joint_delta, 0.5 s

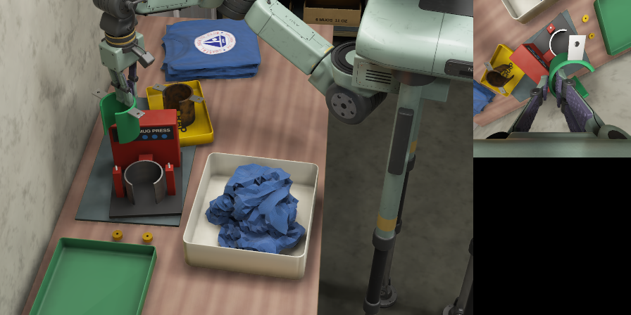R joints 20 116 -73 79 -66 110 -92, 698 215 271, 1 0 -100, 36 93 0, 12. Torso joints 499. Base. Camera 31 1442 1354, 24 -69 -68, -95 -30 -2

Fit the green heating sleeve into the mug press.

R501415508620448466248488
